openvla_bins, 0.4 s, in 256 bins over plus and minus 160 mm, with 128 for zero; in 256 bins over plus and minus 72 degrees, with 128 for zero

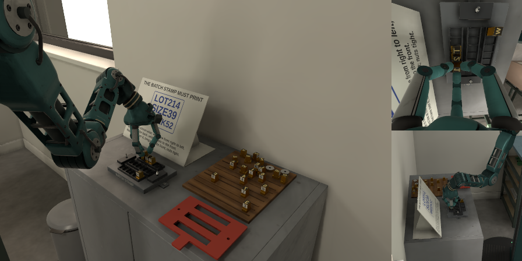R -168 64 957, 6 95 32, -95 15 -26, 14, tips 0 -16 153, 15 9 152, -10 6 151. Base. Camera 1426, 0 -90 -43

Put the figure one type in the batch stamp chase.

128 133 130 136 127 130 0 128 128 128 128 128 128 128 128 128 128 128 128
